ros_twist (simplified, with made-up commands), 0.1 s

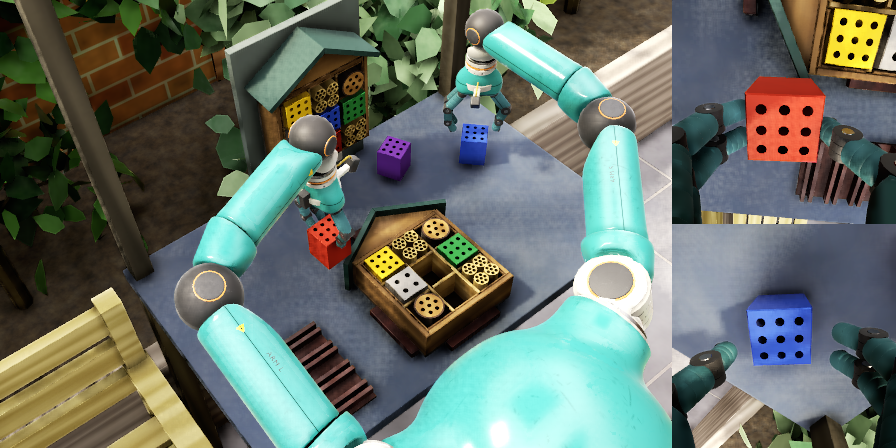R 606 -469 97, -1 1 -100, 73 68 0, 71, tips 0 -45 145, 12 43 147, -12 43 146. L 525 -32 163, 1 -7 -100, -100 -5 -1, 48, tips 0 33 145, 12 -33 147, -12 -33 146. Base. Camera -215 451 1222, 54 -36 -76, -61 -79 -5

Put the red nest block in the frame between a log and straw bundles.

right_twist: {linear: {x: 0.008, y: -0.006, z: 0.000}, angular: {x: 0.00, y: 0.00, z: 0.00}}
right_gripper: {position: 0.071}
right_thumb: {thumb_x: 0.000, thumb_y: 0.000, thumb_z: 0.000}
right_index: {index_x: 0.000, index_y: 0.000, index_z: 0.000}
right_middle: {middle_x: 0.000, middle_y: 0.000, middle_z: 0.000}
left_twist: {linear: {x: -0.211, y: -0.140, z: 0.000}, angular: {x: 0.07, y: 0.00, z: -0.12}}
left_gripper: {position: 0.034}
left_thumb: {thumb_x: 0.000, thumb_y: 0.000, thumb_z: 0.000}
left_index: {index_x: 0.000, index_y: 0.000, index_z: 0.000}
left_middle: {middle_x: 0.000, middle_y: 0.000, middle_z: 0.000}
cmd_vel: {linear: {x: 0.000, y: 0.000}, angular: {z: 0.00}}
